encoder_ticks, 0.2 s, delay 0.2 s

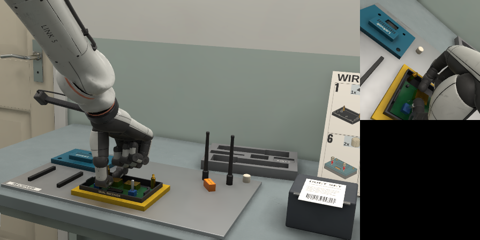R joints 0 -2 132 -23 16 20, 560 -1 20, 0 -1 -100, 99 -13 0, 6, tips 24 46 154, 25 84 156, 9 64 89, -14 61 79, -31 60 72. Torso joints 371. Base. Camera -298 -369 396, 94 25 -24, 26 -96 4
2053,2027,3549,1782,2233,2275,6,24,46,154,25,84,156,9,64,89,-14,61,79,-31,60,72,371,0,0,2048

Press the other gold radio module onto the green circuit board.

2053,2029,3548,1788,2238,2265,7,24,45,154,25,85,156,9,64,88,-15,61,79,-31,60,72,371,0,0,2048
